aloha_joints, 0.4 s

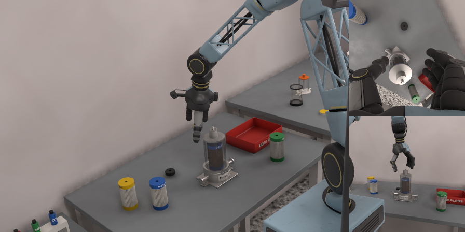R joints 28 21 34 115 -24 34 64, 694 3 219, 26 -2 -97, 72 -67 20, 95, tips 0 -59 176, 30 57 178, 0 59 178, -30 58 178. Torso joints 469. Camera -479 936 966, 74 -53 -42, -62 -78 -11
[0.481, 0.367, 0.591, 2.007, -0.420, 0.600, 1.108, 0.62, 0.000, -0.059, 0.176, 0.030, 0.057, 0.178, 0.000, 0.059, 0.178, -0.030, 0.058, 0.178, 0.469]

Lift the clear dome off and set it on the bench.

[0.485, 0.180, 0.487, 2.140, -0.207, 0.482, 1.532, 0.62, 0.000, -0.060, 0.176, 0.030, 0.058, 0.178, 0.000, 0.059, 0.178, -0.030, 0.058, 0.178, 0.468]
